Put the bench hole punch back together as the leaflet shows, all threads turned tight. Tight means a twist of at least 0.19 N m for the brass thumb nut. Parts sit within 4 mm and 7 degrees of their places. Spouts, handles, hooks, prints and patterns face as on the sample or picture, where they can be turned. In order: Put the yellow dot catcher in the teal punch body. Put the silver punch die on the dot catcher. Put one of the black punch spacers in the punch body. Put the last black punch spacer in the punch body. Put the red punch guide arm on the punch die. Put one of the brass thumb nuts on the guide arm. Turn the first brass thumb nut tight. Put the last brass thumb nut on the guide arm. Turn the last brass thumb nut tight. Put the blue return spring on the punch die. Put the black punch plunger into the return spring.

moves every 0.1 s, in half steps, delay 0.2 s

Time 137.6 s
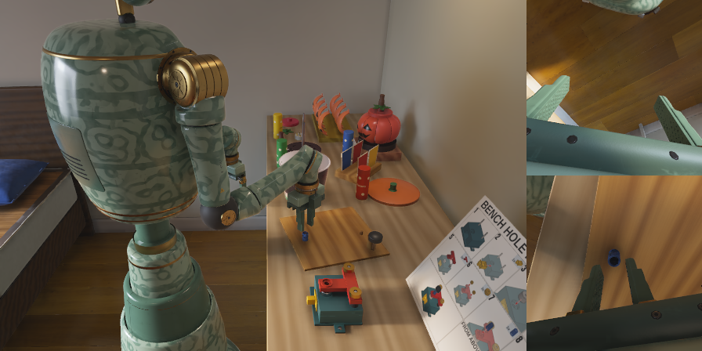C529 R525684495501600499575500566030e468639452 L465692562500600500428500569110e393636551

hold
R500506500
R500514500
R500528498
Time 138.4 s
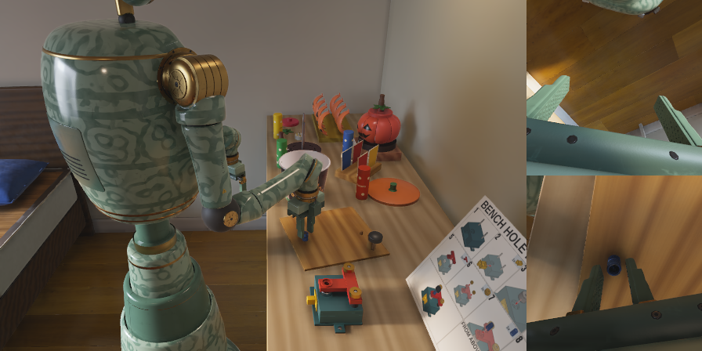C529 R525691495501600499575500566030e469638449 L465692562500600500428500569110e393636551

hold
R498500500
R498500500500500500486
hold
hold
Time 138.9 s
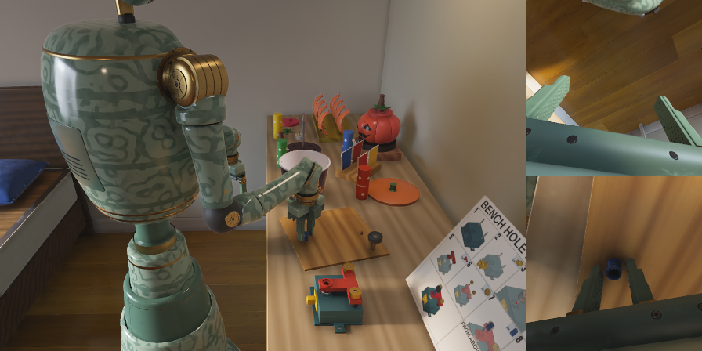C529 R525692495501600500575500566030e470638448 L465692562500600500428500569110e393636551

hold
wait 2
R500488500
R500472498
R502446484
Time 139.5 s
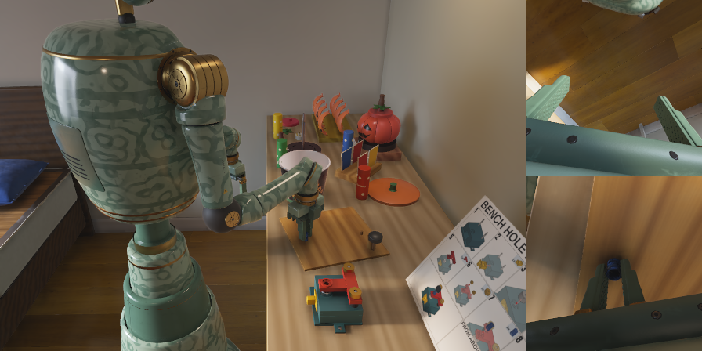C529 R525693495501600499575500566018e470638448 L465692562500600500428500569110e393636551

R504426462
R509418427500502500500
R510424396500504500500e482500486
R512450379498504500500e486496462
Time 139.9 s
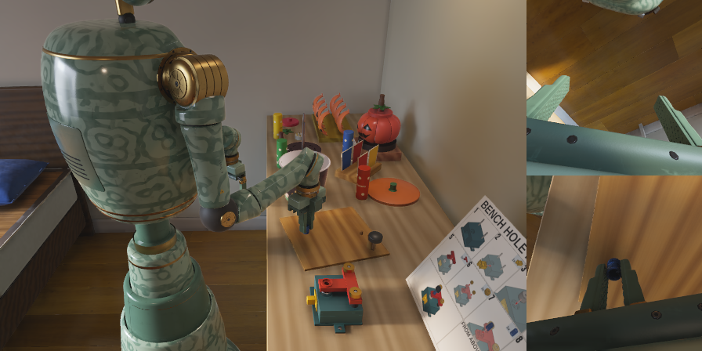C529 R526682491501600500575499566018e467638450 L465692562500600500428500569110e393636551

R513476371498504502500e491492443
R515492371
R513498371498504500500
R513500371498504500500
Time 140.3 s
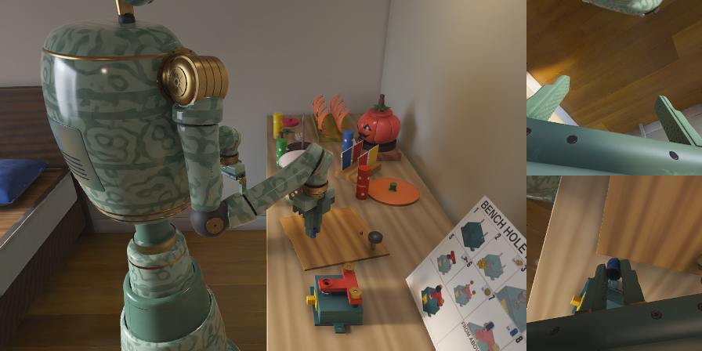C529 R528671467501600500577499564018e463638442 L465692562500600500428500569110e393636551

R512498379500504500500
R510500402
R508502430498502500500e497490477
R504506462e498498496
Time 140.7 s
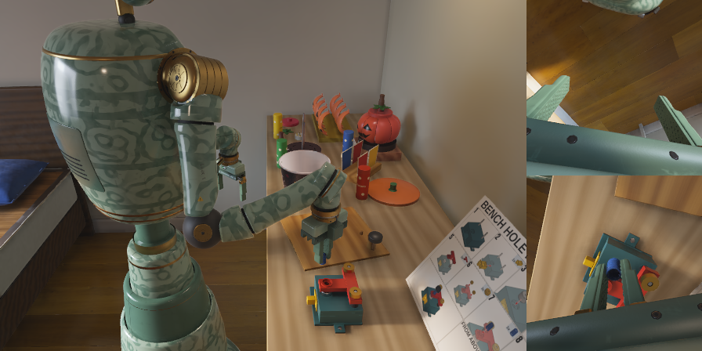C529 R531670440500600500578500562018e462633427 L465692562500600500428500569110e393636551

R502512486
hold
hold
hold
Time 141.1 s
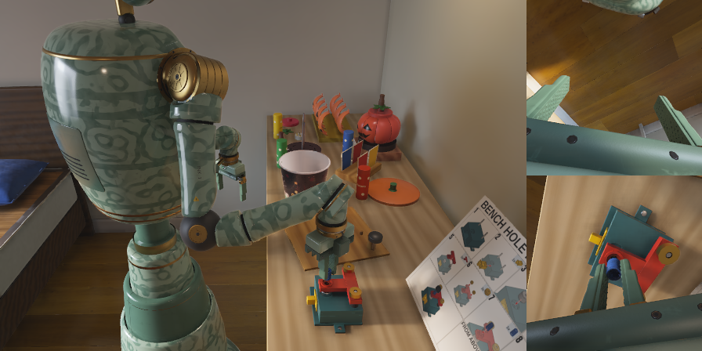C529 R532672430500600499579500561018e461632425 L465692562500600500428500569110e393636551

hold
R498500500487500490500
R498502500476500481500
R498504502482500484500
R500508500
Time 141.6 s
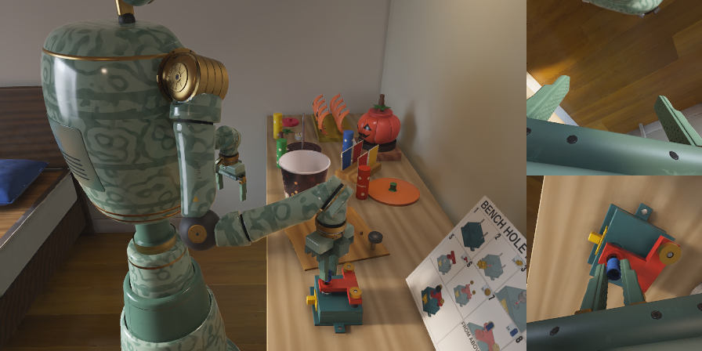C529 R532672430501600498579500561018e460632425 L465692562500600500428500569110e393636551

R500512500
R500512500
R500508500
R500506500
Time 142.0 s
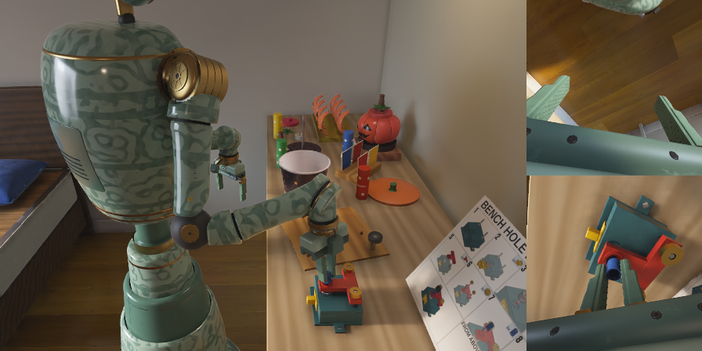C529 R532674430510599488579500561018e456633426 L465692562500600500428500569110e393636551

hold
hold
R500500500
R500494500
R500488500
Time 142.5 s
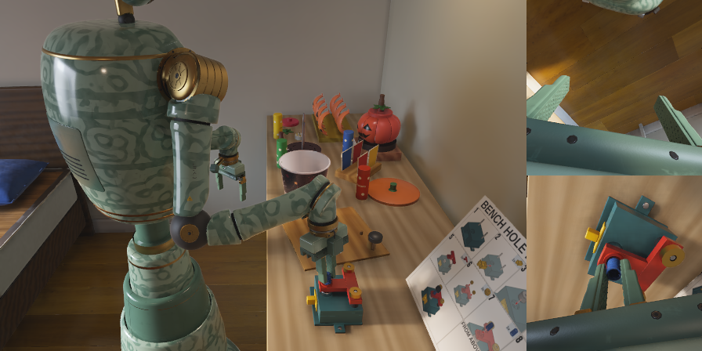C529 R532674430510599487579500561018e456633426 L465692562500600500428500569110e393636551

R500484500
hold
R500496500
hold
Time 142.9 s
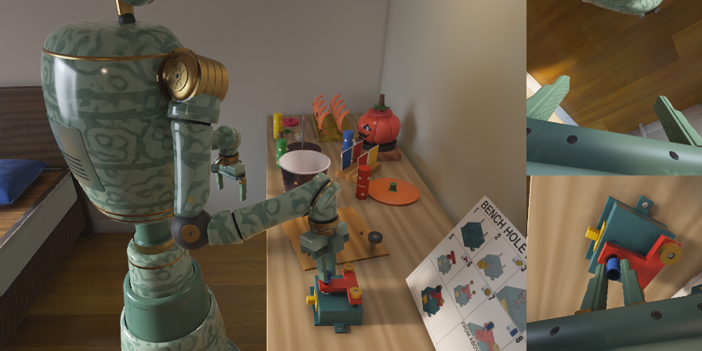C529 R532673430510599488579500561018e456633426 L465692562500600500428500569110e393636551

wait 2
R500502500
R500506500
R498508500
R498510500
